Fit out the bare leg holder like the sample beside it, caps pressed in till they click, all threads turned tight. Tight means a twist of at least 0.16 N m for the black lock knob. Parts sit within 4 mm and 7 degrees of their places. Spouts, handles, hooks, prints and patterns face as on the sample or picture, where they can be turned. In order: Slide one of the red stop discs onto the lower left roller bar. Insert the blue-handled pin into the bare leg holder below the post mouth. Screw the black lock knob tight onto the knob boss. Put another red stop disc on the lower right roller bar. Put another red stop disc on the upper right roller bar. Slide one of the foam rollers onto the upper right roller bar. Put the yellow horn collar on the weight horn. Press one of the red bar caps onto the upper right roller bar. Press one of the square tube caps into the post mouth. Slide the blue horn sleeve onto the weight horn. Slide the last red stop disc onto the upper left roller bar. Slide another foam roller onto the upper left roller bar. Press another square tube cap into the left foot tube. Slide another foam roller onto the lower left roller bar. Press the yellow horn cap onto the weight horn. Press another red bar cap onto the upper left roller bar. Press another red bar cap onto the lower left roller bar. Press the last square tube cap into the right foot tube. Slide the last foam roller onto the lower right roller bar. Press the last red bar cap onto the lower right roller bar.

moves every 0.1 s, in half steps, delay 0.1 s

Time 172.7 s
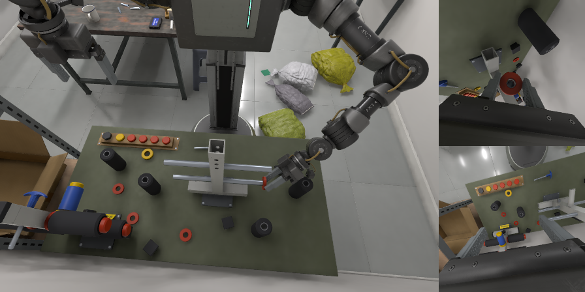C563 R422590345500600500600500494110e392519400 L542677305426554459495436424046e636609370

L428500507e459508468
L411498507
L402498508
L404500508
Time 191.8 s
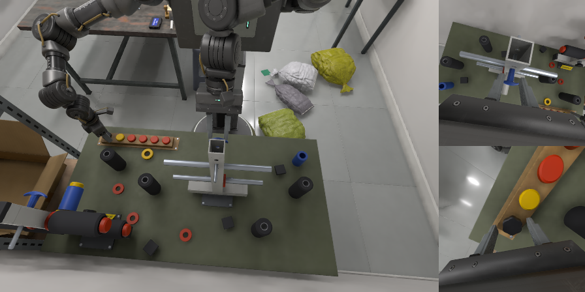C563 R369708373501600500566500425061e354615426 L500619321497587451400500506032e557532360

hold
hold
hold
hold
R500500500500500500460
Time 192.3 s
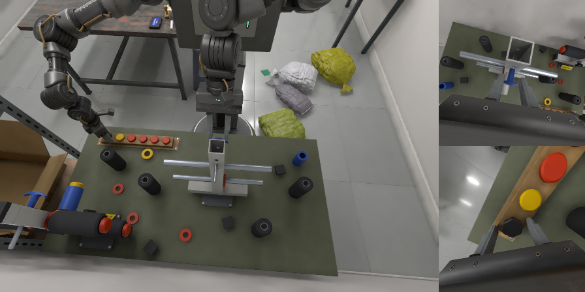C563 R369709373500600500566500425061e354616426 L501619321497587451400500506032e557532360

R502500501500500500460
R502500501500500500460
R502498501500500500460
R500498500500500500490
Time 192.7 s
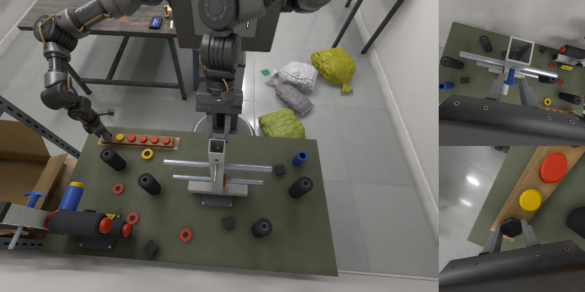C563 R369709373500600500566500425038e354616426 L501619321497587451400500506032e557532360

R500498500500500500490
R500496500500500500490
R500488500
R500478500
R500468500
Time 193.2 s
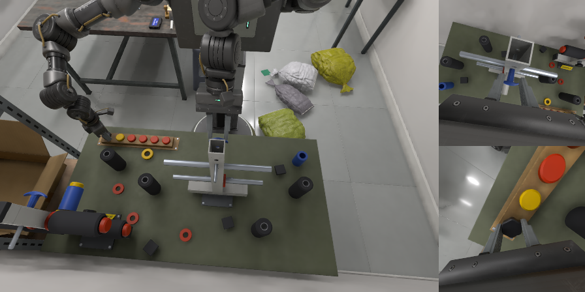C563 R369708373501600500566500425038e354615426 L500619321497587451400500506032e557532360

R503466497497498501500
R511472494493494501500
R526474485484484502500
R545468475472474504500
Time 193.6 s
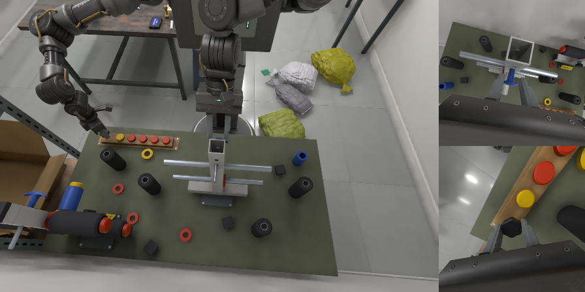C563 R370702372500600497568498427038e352612427 L501619321497587451400500506032e557532360

R561464466462466508500
R575466459457460511500
R581470455455458514500
R586474453456458519500
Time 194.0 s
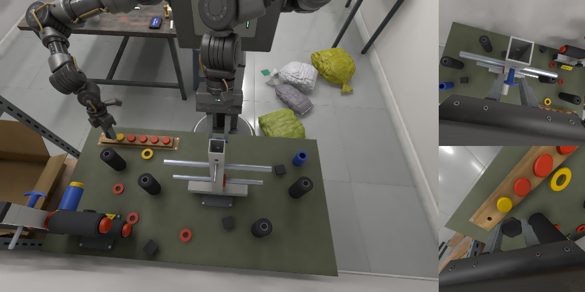C563 R383695365498596471584486448038e351609432 L501619321497587451400500506032e557532360

R589478450455460521500
R594482450456462523500
R590486454460468525500
R580490463465474522500e525570512
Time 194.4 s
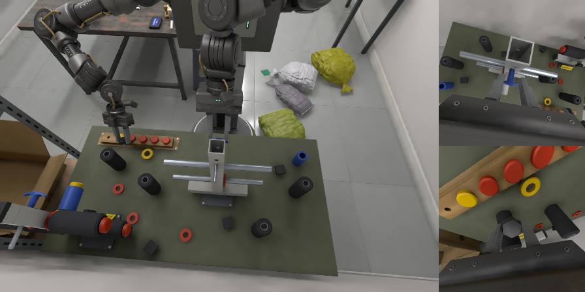C563 R401691355496582443597488477038e352615434 L501619321497587451400500506032e557532360

R569492468470478520500
R564492470472480521500
R562494469474484522500
R559496472477486521500
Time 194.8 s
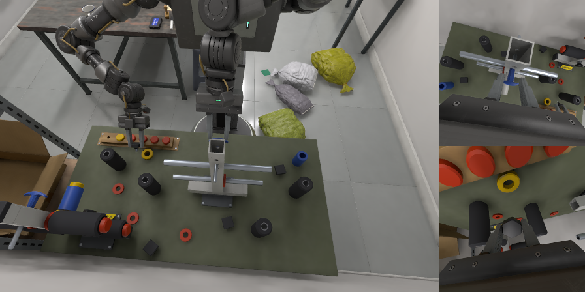C563 R416689349496568427600499494038e359631437 L500619321497587451400500506032e557532360

R558498474477488521500
R568498471473486524500
R583500467469486528500e647624516
R603500460465486533500e654608502
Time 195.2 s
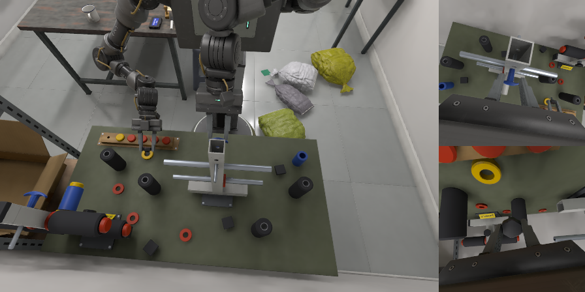C563 R429688343495554416599513503038e378656443 L500619321497587451400500506032e557532360

R621500456463486537500
R634498457463488539500
R641498460465490538500
R642498465467492534500e633536465
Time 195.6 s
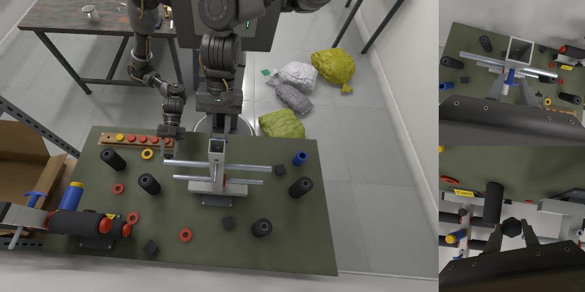C563 R453688335493530405592538505038e408675443 L501619321497587451400500506032e557532360

R642498469471492529500
R641498473476494527500
R642496475479496524500
R633494481483498521500
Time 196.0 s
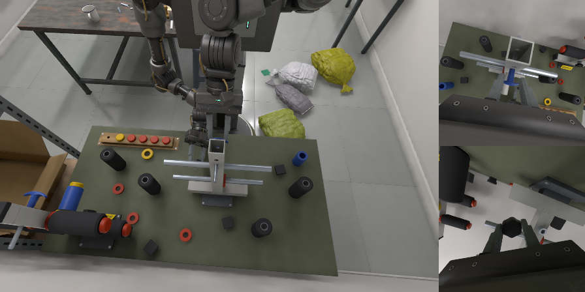C563 R481688329493510401582557499038e435680436 L500619321497587451400500506032e557532360

R604496488488498514500
R572498493493498508500e561492477
R534498496
R510498497499500502500
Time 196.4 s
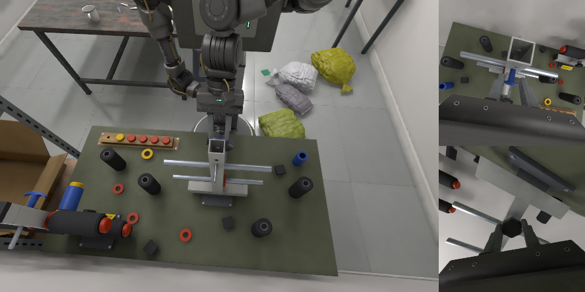C563 R501687327493500400577564495038e455679431 L501619321497587451400500506032e557532360

hold
hold
hold
R501502498
